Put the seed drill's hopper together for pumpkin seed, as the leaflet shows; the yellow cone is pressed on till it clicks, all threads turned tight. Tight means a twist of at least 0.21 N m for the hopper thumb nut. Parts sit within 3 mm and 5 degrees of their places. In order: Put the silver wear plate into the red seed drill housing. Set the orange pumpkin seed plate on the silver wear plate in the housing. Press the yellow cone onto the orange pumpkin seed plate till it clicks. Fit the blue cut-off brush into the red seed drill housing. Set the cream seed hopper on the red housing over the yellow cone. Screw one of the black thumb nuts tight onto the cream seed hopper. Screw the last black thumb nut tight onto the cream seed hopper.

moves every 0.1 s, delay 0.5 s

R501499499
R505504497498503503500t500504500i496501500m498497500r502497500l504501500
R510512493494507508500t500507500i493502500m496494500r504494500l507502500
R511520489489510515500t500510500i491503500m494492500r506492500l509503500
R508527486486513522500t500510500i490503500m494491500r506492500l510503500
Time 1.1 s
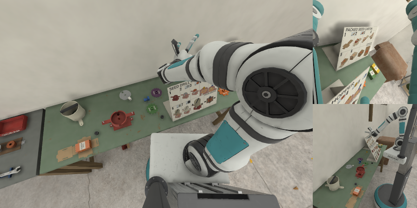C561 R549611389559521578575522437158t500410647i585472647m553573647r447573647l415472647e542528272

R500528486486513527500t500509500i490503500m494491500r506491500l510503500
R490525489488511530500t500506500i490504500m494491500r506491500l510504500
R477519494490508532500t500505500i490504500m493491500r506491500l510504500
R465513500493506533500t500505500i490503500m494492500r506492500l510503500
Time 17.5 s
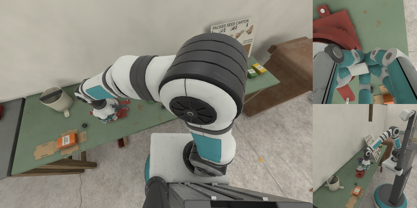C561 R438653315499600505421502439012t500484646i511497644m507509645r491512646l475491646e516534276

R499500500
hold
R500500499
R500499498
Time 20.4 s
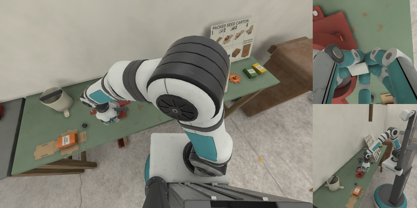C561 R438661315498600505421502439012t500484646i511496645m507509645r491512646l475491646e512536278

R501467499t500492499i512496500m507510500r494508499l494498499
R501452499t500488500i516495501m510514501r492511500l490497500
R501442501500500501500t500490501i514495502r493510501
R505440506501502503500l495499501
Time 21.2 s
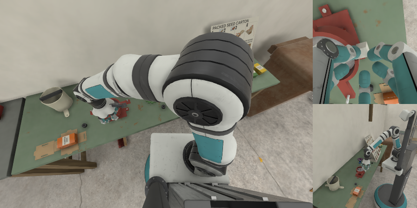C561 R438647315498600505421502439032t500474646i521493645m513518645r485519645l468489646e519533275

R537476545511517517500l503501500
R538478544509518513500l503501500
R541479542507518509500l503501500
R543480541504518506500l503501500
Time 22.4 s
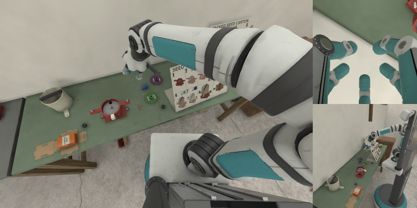C561 R476605360473586542404474490046t500469647i530491646m519525647r481525646l469490647e553527254

R557482520501517502500
R558483518501517502500
R558483517502517501500
R559485515502517501500
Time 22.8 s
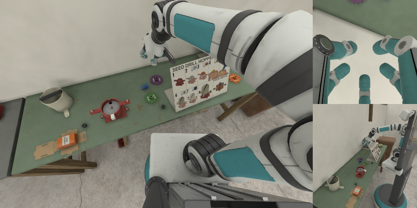C561 R498597374481586547405471515046t500469647i530491646m519525647r481525646l470490647e551527253

R560486513502518502500
R561487510503518502500
R562488508503517501500
R562490506504516501500
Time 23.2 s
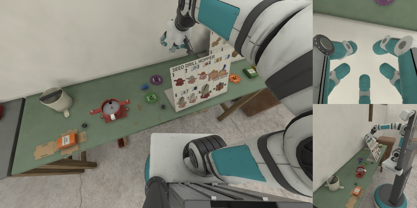C561 R523589383491585552414467538046t500469647i530491646m519525647r481525646l470490647e549528251

R562492505504516501500
R562494503504516501500
R562496504503516501500
R562502505501516502500
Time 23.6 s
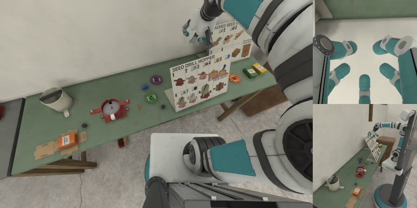C561 R549583389502583556427463558046t500469647i530491646m519525647r481525646l470490647e547527252

R561511506499515502500
R558521508497513502500
R555528510495511503500
R551536511493510504500
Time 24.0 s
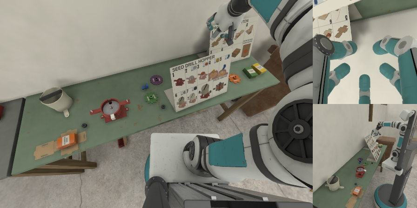C561 R576579391513580559444458571046t500469647i530491646m519525647r481525646l470490647e545527255

R547541510491509505500
R545543510491508506500
R544542510491508506500
R544542510491508506500
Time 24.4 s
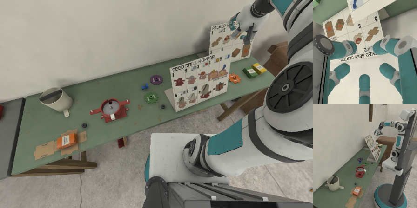C561 R602583393523581554462457582046t500469647i530491646m519525647r481525646l470490647e548527266

R544543510491507506500
R544543510491507506500
R541543509492506505500
R533544507494505504500
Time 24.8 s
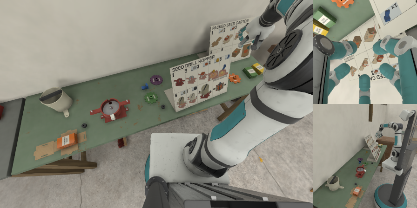C561 R623601397522589540477465591046t500469647i530491646m519525647r481525646l470490647e560531284

R523545505496504503500
R512544504498502502500
R505544502
R502543501
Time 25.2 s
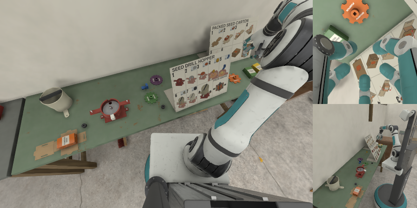C561 R642620401516596525490477597046t500469647i530491646m519525647r481525646l470490647e575543303

R500542500
R500537500
R500529501
R500516500
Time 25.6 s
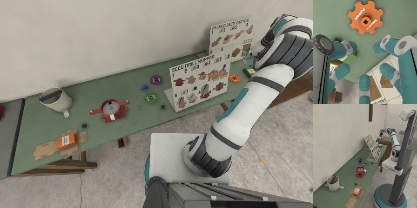C561 R653640404512598516497484599046t500469647i530491646m519525647r481525646l470490647e586556314

R499504499
hold
hold
hold
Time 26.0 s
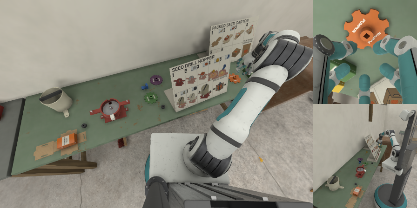C561 R654659405512598517497484599046t500469647i530491646m519525647r481525646l470490647e589562317

hold
R499499499
R498499499
hold
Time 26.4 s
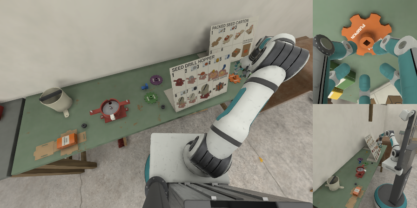C561 R654663405512598517497483599046t500469647i530491646m519525647r481525646l470490647e589564318

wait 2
R500508502494500504500t500503500i497501500m498498500r502498500l503501500
R501517504488500508500t500504499i496501499m497496499r503496499l505502499
R501524504488500509500t500511496i486504494m491488494r509488494l515505494
R501524502491500506500t500501500i499500500m499499500r501499500l501500500
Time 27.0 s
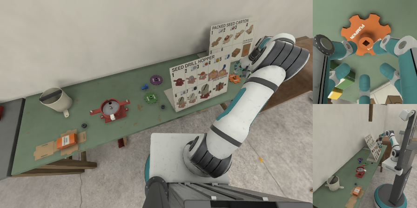C561 R654663405512598517496483599046t500469647i530491646m519525647r481525646l470490647e589564318

R500522499496500503500t500498501
R499518499499500501500
R499510498i503499502
hold
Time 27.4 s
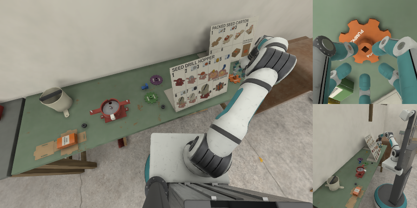C561 R654668406505600506497494600040t500472646i527491646m517523646r483523646l473491646e592572323

hold
hold
Rt500501500i498501500m499499500r501499500l501501500
Rt500505500i495502500m498497500r503497500l504502500
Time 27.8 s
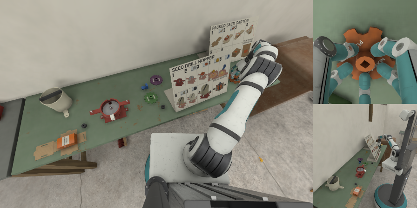C561 R654678406500600500498500600039t500472646i526491646m516522646r484522646l474491646e596585328

hold
Rt500505500i495502500m498496500r503496500l504501500
Rt500505500i495502500m497496500r502496500l505501500
Rt500505500i495501500r502496500
Rt500505500i495501500m497496500r503496500l505501500
Rt500501500i494501500m497496500r503496500l505502500
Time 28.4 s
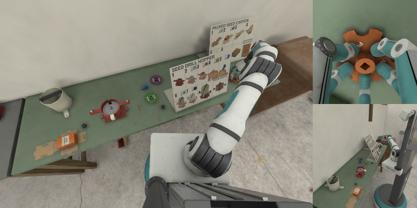C561 R654678406500600500498500600036t500474647i525492647m515521646r485521646l475492646e596585328

Rt500501499i497501499m499499499r501499499l502501499
Rt500511494i485505491m491488492r509488492l514505492
Rt500521487i473509480m484478481r517478481l526509481
Rt500526483i466511472m480472474r521471473l534511473
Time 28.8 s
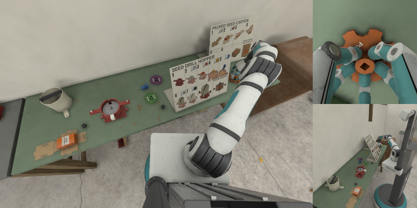C561 R654678406500600500498500600026t500480647i520494647m513517647r487517647l480493647e596585328

R499496499t500524484i467510474r521472474l533510475
R498482500m480473476
R496466502501500499500r521473475l532510476
R490452508505498497500
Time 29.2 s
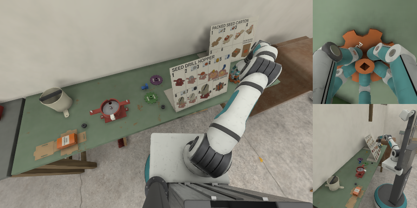C561 R654678406500600500498500600023t500481646i518494647m512516646r488516646l481494646e596585328

R482446514508496495500
R477442517509496494500
R476443518509496493500
R476444519510495493500
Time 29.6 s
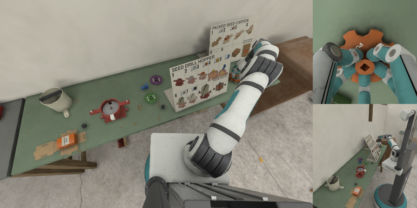C561 R653674406500600500498500600021t500482645i517495646m511515645r488515646l482494646e595584327

R477444519511495494500
R477443519511495494500
R477443518510495494500
R477444518510495495500
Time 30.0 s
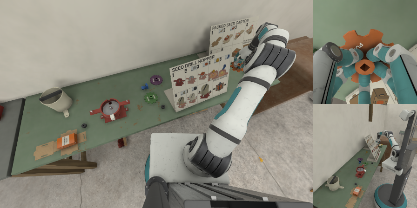C561 R646650413508599512492489599021t500482645i517495646m511515645r488515646l482494646e588568323

R477444519511496495500
R477444518511496495500
R474445517511495495500t500523485r522473475l532511475
R468448512511494495500
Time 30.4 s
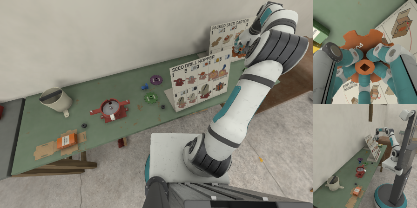C561 R637626423516595528483475595021t500482645i517495646m511515645r488515646l482494646e578555317

R460454504510494496500
R452464493508493497500
R446476485506493498500
R444487478503492499500
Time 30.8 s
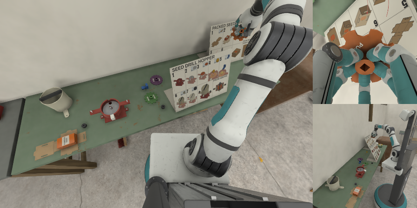C561 R627602431521588543474462589021t500482645i517495646m511515645r488515646l482494646e571548312

R444494473501492500500
R444498471501492501500
R444498471501491501500
R444498471500490500500
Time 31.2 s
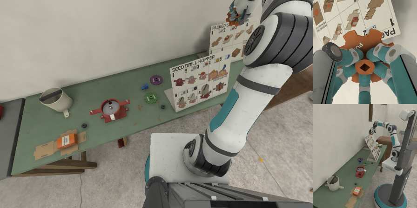C561 R608584433521580557463453580021t500482645i517495646m511515645r488515646l482494646e562539303

R444499472500490500500
R444500472500490500500
R445500472500490501500
R445501471500489501500
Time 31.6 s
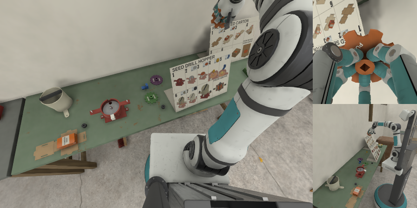C561 R583582422514578561454450574021t500482645i517495646m511515645r488515646l482494646e553531286

R445502472499488501500
R445504472499487500500
R445506473498487500500
R445507473498487501500
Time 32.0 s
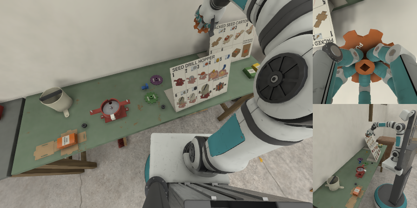C561 R558582410506577563443450566021t500482645i517495646m511515645r488515646l482494646e548527271

R445507473498487501500
R445508473498486500500
R445510473498486500500
R446512473499486501500
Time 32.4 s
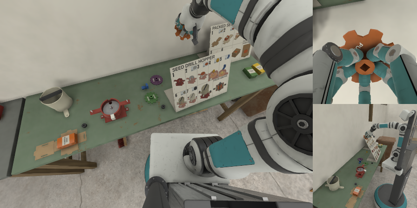C561 R533583399495577563432451555021t500482645i517495646m511515645r488515646l482494646e547527259

R446513473500486501500
R447515474500486501500
R447517474500486501500
R447518474500486501500
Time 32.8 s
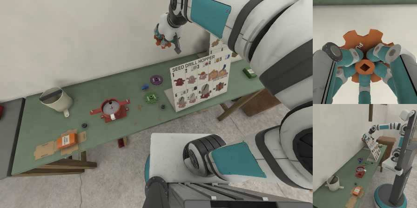C561 R508587387483579559423452542021t500482645i517495646m511515645r488515646l482494646e549527254

R448520473500486501500
R449520471498486499500
R450520469495487497500
R451520467490487492500
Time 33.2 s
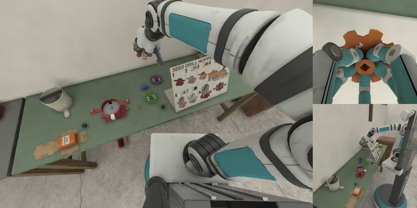C561 R484594375471579554416452525021t500482645i517495646m511515645r488515646l482494646e551527254

R454520464486487487500
R456520461482487481500
R459522460480487477500
R465528463481488477500
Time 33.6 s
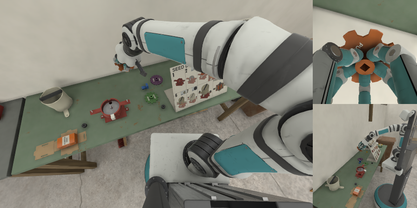C561 R460603363462580546412454508021t500482645i517495646m511515645r488515646l482494646e550527258

R473535469485491480500
R484540481491495487500
R494543492496498495500t500522486m479474476r523473474
R500544498498499499500
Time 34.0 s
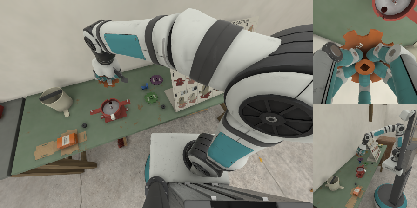C561 R441612346476595520403476499021t500482645i517495646m511515645r488515646l482494646e537528270

R501543499
R501539499
R501531499
R501516499
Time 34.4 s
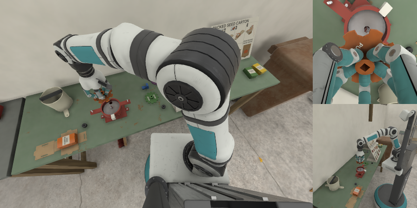C561 R432628334500600501400500490021t500482645i517495646m511515645r488515646l482494646e516535281

R501504499
hold
hold
hold
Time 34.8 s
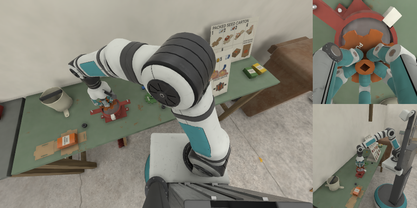C561 R432647334500600499401500490021t500482645i517495646m511515645r488516646l482494646e510539285

R501499500
R502499500
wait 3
R502499498
R503501497501499500500
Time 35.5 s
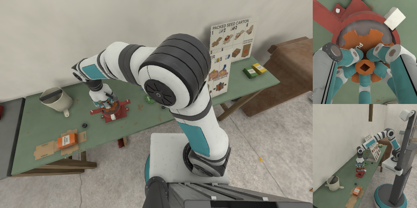C561 R431649334500600500401500490021t500482645i517495646m511515645r488516646l482494646e508540286

R503502496
R502503496
R501504498
R501504499
R501504500
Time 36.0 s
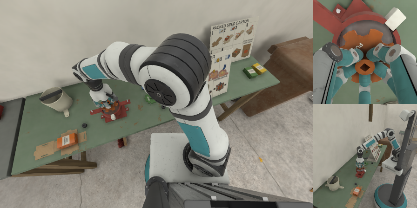C561 R432650334500600499401500490021t500482645i517495646m511515645r488516646l482494646e509540286

R502504500
R502504499
R501503499
R500503499
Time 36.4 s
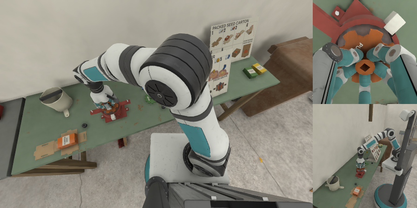C561 R432651333500600500401500489021t500482645i517495646m511515645r488516646l482494646e509539286

R500504500
R501504500
R502504499
R502504499
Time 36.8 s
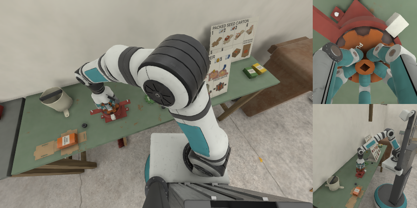C561 R433654333500600500401500489021t500482645i517495646m511515645r488516646l482494646e508540286

R501504499
R501504499
R501504499t499522486i468511475r523473473
R501504499
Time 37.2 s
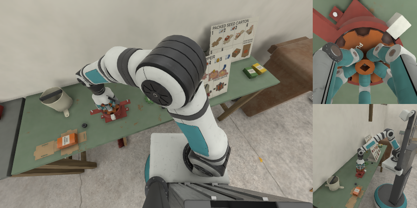C561 R432656333500600500401500489021t500482645i517495646m511515645r488516646l482494646e507541287

R501503499
R501503499
R502502499
hold
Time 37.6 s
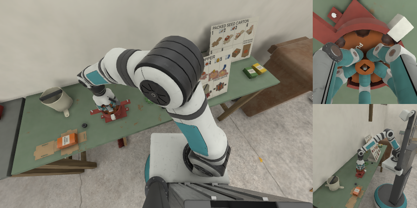C561 R432658333500600500401500489021t500482645i517495646m511515645r488516646l482494646e506541287

hold
Rt500513493i481507488m487484489r514483487l520507488
R501499499t500501499i498501499m499498499r502498499l502501499
Rt500499500i501500500m500501500r500501500l499500500
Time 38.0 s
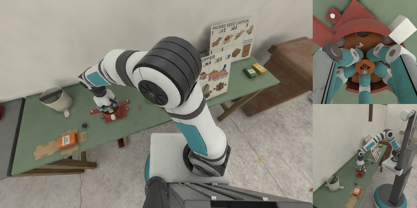C561 R432660333500600500401500489021t500482645i517495646m511515645r488516646l482494646e506542287

hold
Rt500500499m500500499r500500499l500500499
Rt500499499i500500499m500500499r500500499l500500499
R501499500t500496500i504499500m502503500r498503500l497499500
Rt500490501i511496500m506507500r495507500l492497500
Rt500489501i514495500m508510500r494509500l489496500
R501499499i509496501m505506501r496506501l492497501
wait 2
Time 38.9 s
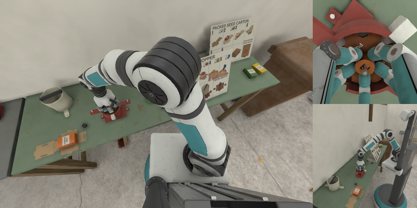C561 R432660333500600500401500489027t500480645i519495646m512518646r486518646l479494646e505542287

hold
R501499499
R501498499
R501497500
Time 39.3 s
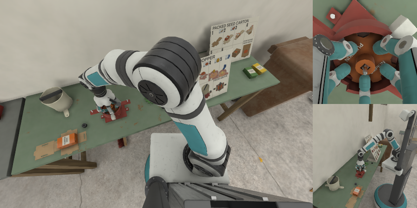C561 R432660333500600500401500489047t500469646i530490646m519526646r481525647l470490647e506542287

R501489500
R502475501
R509468509504504506500
R523474526510512515500
R534483540514517521500
R539489546516519524500
R539492546516520522500
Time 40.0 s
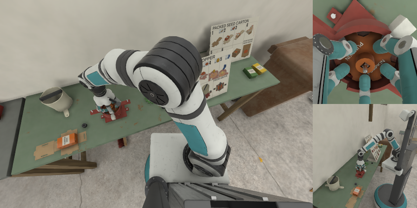C561 R432658333500600500401500489048t500468646i531490647m519526647r481526647l469490647e506541287

R540493545513520518500
R541495545509519513500
R542496546506519509500
R543496545503519506500
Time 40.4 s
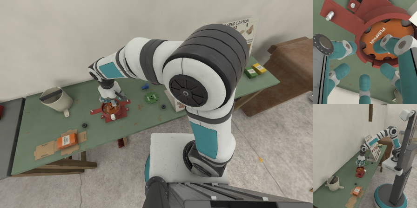C561 R440647344482597514402482503048t500468646i531490647m519526647r481526647l469490647e521533282

R544497544500518504500
R545498544499518503500
R545498544499518503500
R545499543498517503500
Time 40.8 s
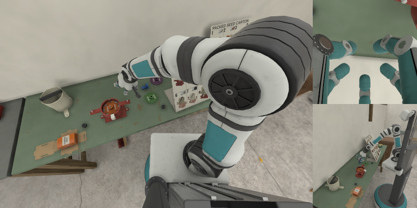C561 R457644365465585540415454524048t500468646i531490647m519526647r481526647l469490647e532530278

R547499542498517503500
R548500541500517503500
R549500539501517503500
R550501536501516503500
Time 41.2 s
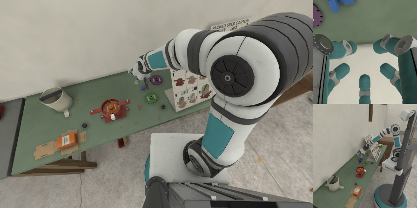C561 R475643384471582550428447545048t500468646i531490647m519526647r481526647l469490647e535530283

R551501534501516504500
R552502534502516504500
R552502533502516504500
R553503532502515504500
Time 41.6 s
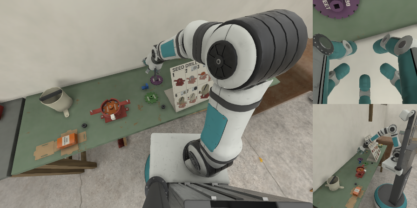C561 R495643403480582554445445563048t500468646i531490647m519526647r481526647l469490647e536533291

R554503530501515504500
R556504526496516503500
R558505519490516504500
R559506509483516504500
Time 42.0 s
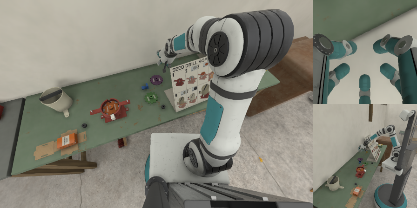C561 R518644419489580559465441573048t500468646i531490647m519526647r481526647l469490647e540536299

R556507498476516504500
R552509490471516504500
R549514486469516505500
R541521486473513505500
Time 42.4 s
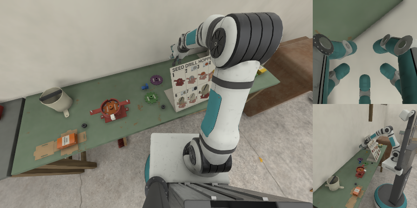C561 R541646432498581559486441580048t500468646i531490647m519526647r481526647l469490647e545541308

R524529490483508503500
R510527494492503501500
R502514497497501500500
hold
